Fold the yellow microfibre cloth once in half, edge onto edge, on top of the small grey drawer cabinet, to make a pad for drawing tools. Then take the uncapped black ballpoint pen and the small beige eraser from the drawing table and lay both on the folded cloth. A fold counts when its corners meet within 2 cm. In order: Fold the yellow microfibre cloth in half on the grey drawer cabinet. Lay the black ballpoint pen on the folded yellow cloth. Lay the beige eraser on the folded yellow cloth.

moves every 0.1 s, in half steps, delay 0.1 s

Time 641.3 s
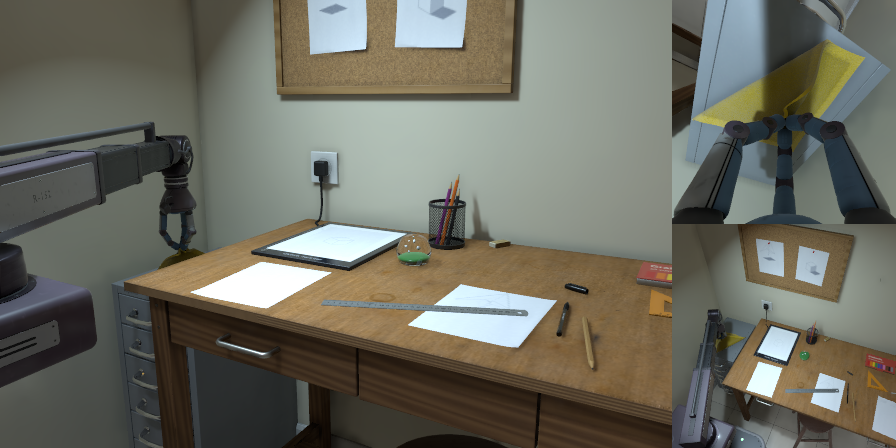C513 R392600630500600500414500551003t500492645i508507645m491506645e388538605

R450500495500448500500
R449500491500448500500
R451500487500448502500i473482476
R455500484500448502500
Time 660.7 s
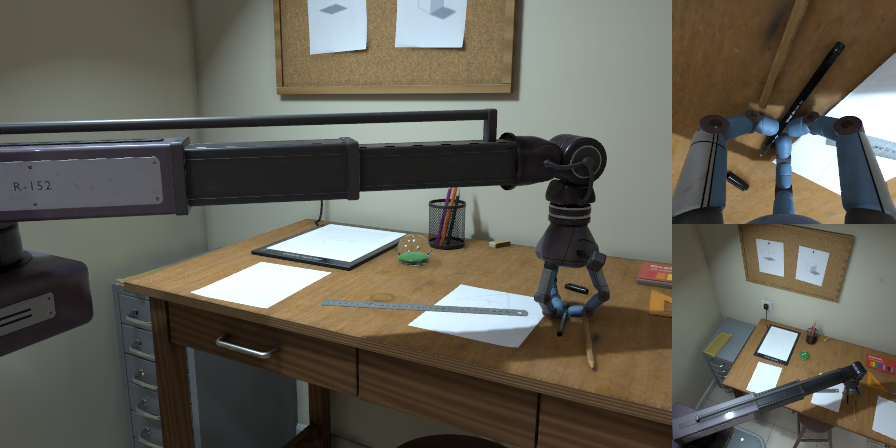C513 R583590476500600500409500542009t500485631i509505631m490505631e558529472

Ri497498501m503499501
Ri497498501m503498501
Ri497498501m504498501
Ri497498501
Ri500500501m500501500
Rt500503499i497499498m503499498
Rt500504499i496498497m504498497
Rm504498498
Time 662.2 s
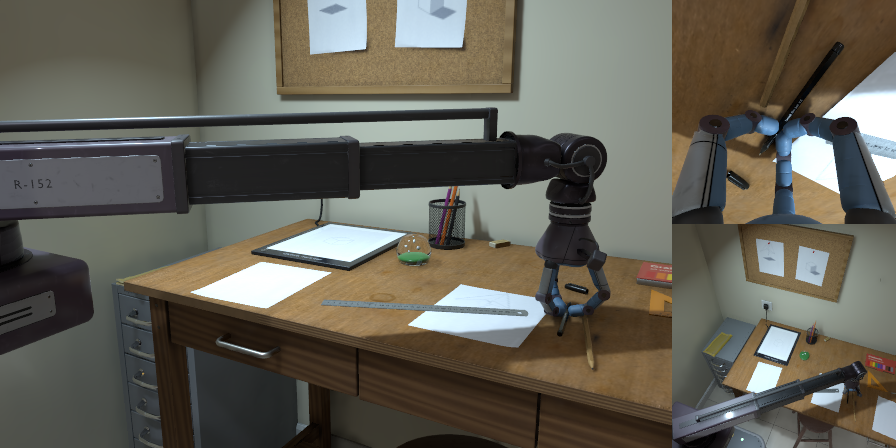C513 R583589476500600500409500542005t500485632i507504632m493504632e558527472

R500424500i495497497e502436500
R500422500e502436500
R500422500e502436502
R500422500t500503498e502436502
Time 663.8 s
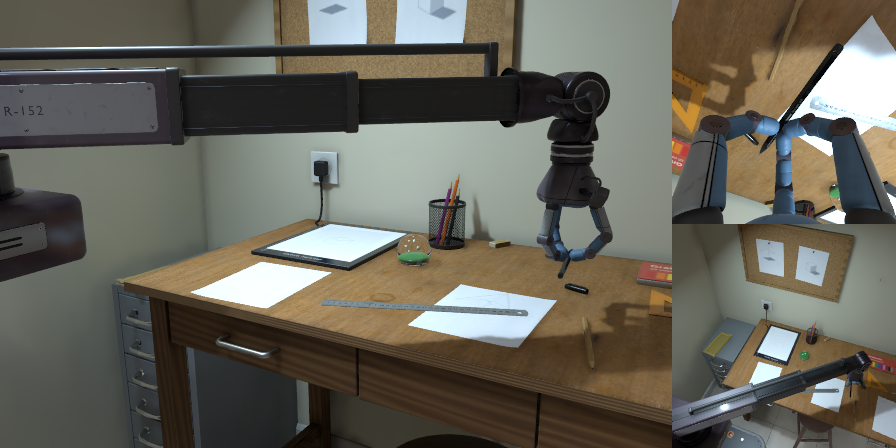C513 R581567477500600500409500542004t500485632i507504633m493504633e556506473

R389500590500504500500
R381500596
R379500599500504500500
R379500599500504502500
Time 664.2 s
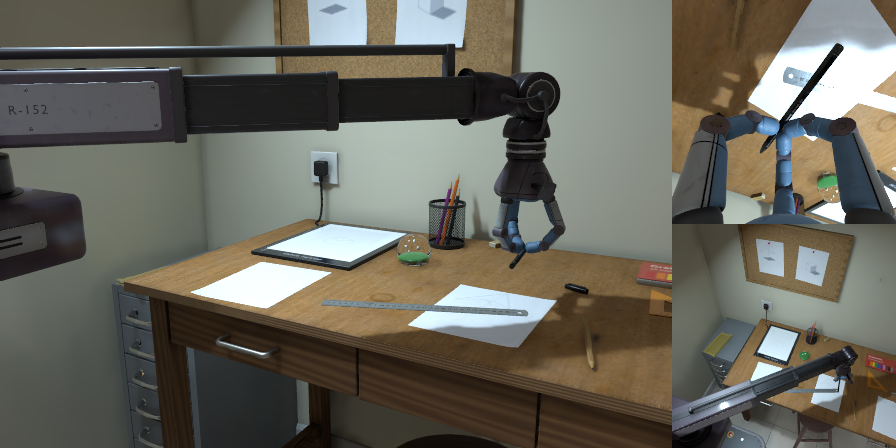C513 R566567489500600500410500544004t500485632i507504633m493504633e542505484

R379500599500506502500
R379500599
R377500601500504500500
R377500601500504500500
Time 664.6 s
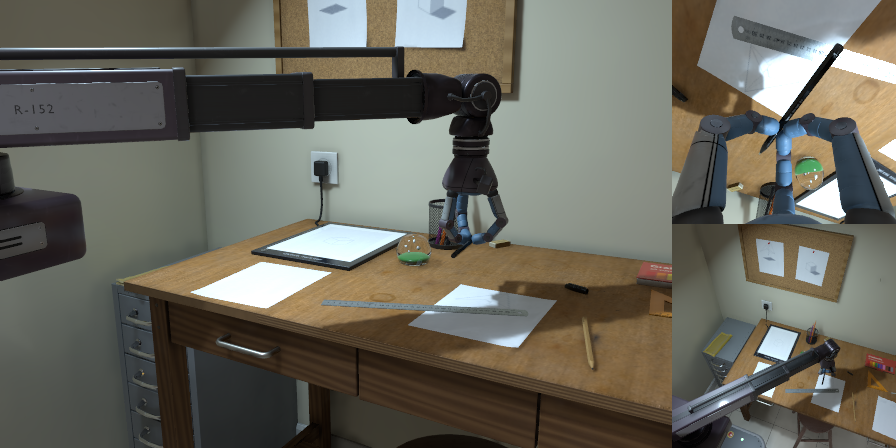C513 R548567504500600500411500546004t500485632i507504633m493504633e525506496

R377500599500504500500
R379500599500506500500
R379500599
R379500599
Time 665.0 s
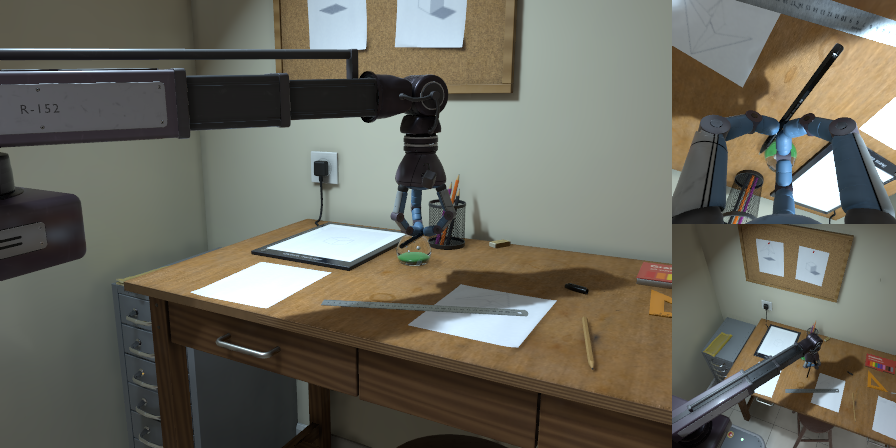C513 R530567519500600500412500548004t500485632i507504633m493504633e507506509

R379500599502504502500
R379500599502504502500
R379500599502506502500
R377500599
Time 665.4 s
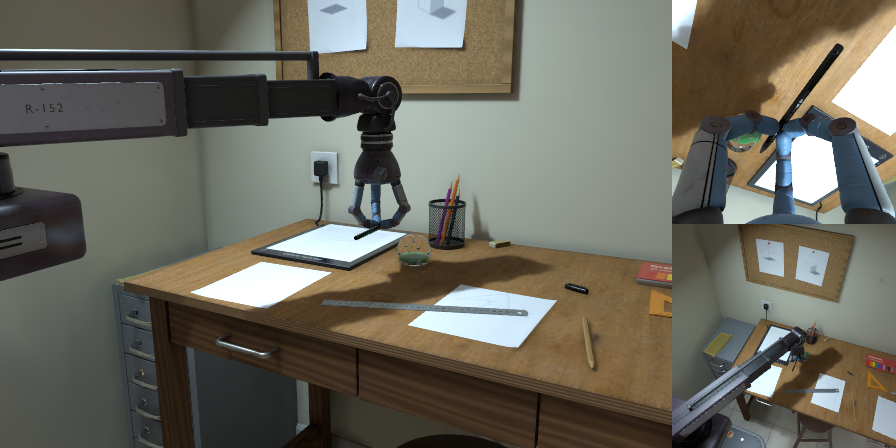C513 R512567534500600500414500550004t500485632i507504633m493504633e490506521

R377500599500504500500
R377500599500504500500
R379500601500504500500
R379500601500504500500
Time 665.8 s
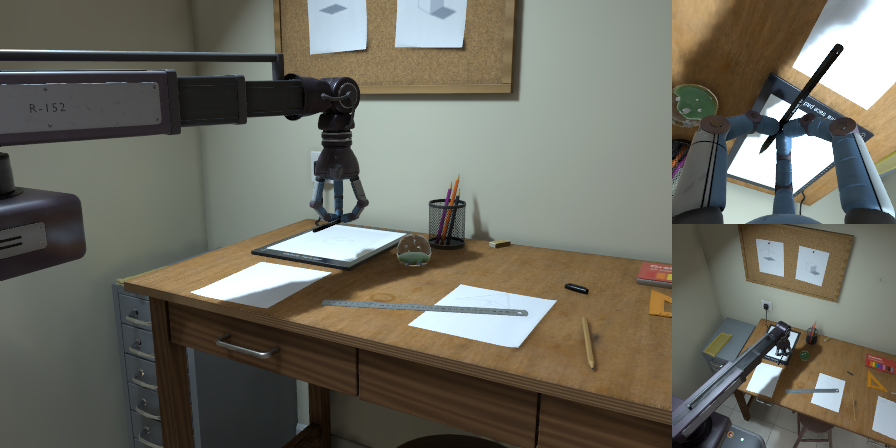C513 R493567549500600500415500552004t500485632i507504633m493504633e474506533

R379500599500504502500
R379500599500506502500
R379500599
R379500599502504500500
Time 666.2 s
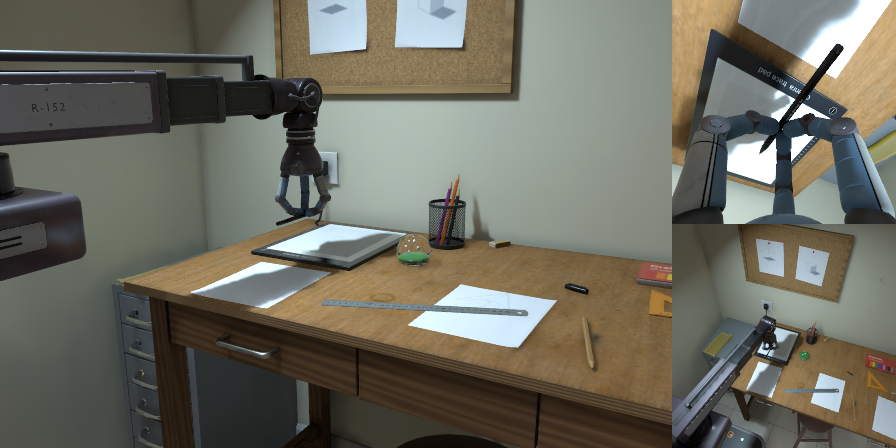C513 R475567564500600499416500554004t500485632i507504633m493504633e459506545

R379500601502504500500
R377500599502504500500
R379500601500504502500
R377500599500504502500
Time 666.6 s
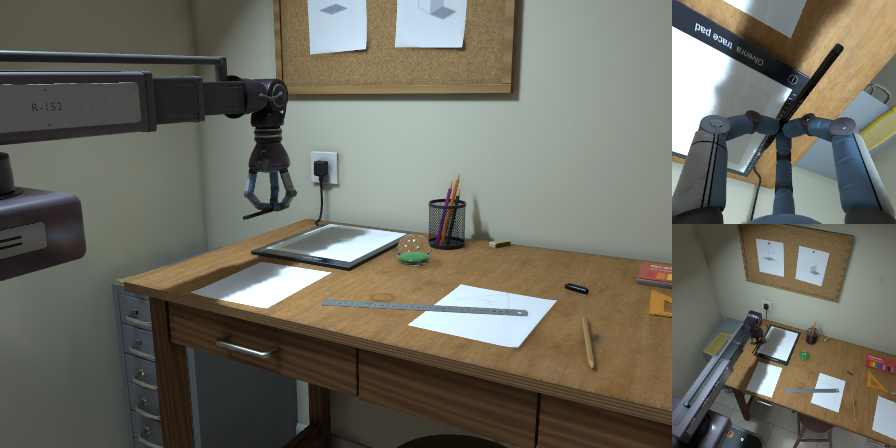C513 R457567579501600500417500556004t500485632i507504633m493504633e443506558

R379500599500504502500
R379500599500506500500
R379500599
R379500601500504500500
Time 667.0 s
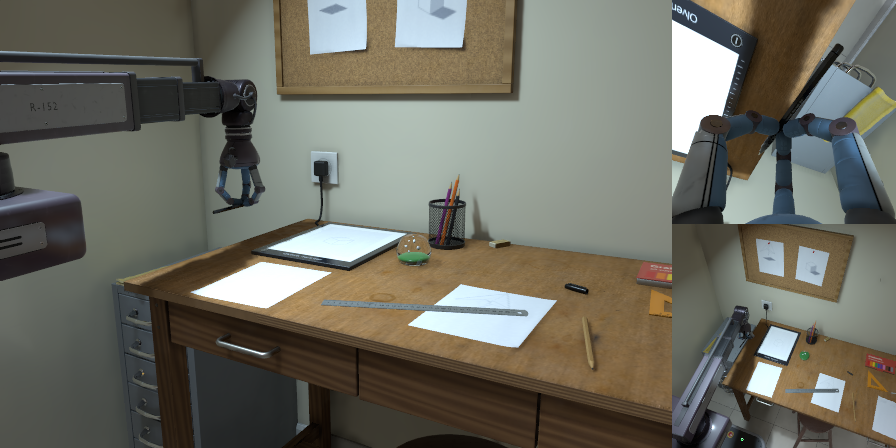C513 R439567594500600500419500558004t500485632i507504633m493504633e428506571

R377500601502504502500
R377500601502504502500
R379500599502504502500
R379500599500504500500
